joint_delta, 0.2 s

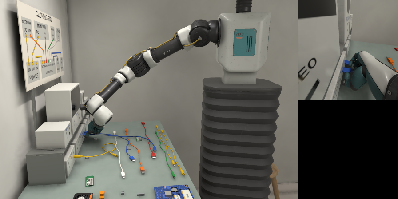R joints -25 63 56 -152 76 -12, 47 -749 27, 0 -57 -82, -98 -16 11, 12, tips 17 28 106, 17 67 108, 6 44 74, -10 41 65, -22 40 58. Torso joints 446. Base. Camera 1144 -193 470, -96 -19 -21, -20 98 0

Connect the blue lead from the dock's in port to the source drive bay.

R487507513510504509500t500500500i500501500m500500500r500500501l500500500
